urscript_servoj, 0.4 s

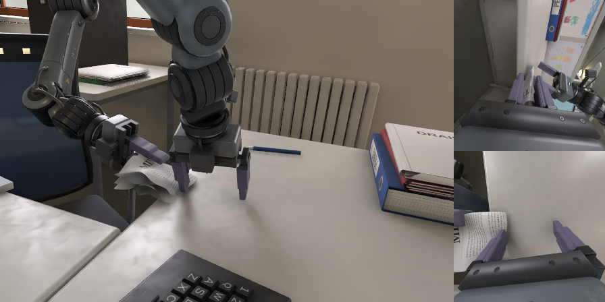R joints 61 14 -113 58 -32 4 -132, 502 -40 21, 6 37 -93, 100 -4 5, 94. L joints 5 9 -84 56 62 -3 -53, 381 18 19, 94 -21 -27, 25 -13 96, 24. Torso joints 530. Base. Camera 599 -557 291, -14 92 -36, 98 18 7
servoj([1.0718, 0.2382, -1.9804, 1.0068, -0.5619, 0.0694, -2.3106]) # right
rq_move(0) # right
servoj([0.0812, 0.1544, -1.4663, 0.9835, 1.0862, -0.0604, -0.9246]) # left
rq_move(191) # left
set_torso([0.530])
set_base([0.000, 0.000, 0.0000])

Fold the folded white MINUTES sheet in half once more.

servoj([1.0677, 0.2387, -1.9815, 1.0089, -0.5558, 0.0623, -2.3117]) # right
servoj([0.0231, 0.2279, -1.5027, 1.1211, 1.1492, -0.0632, -0.9890]) # left
rq_move(183) # left
set_base([0.000, 0.000, -0.0006])
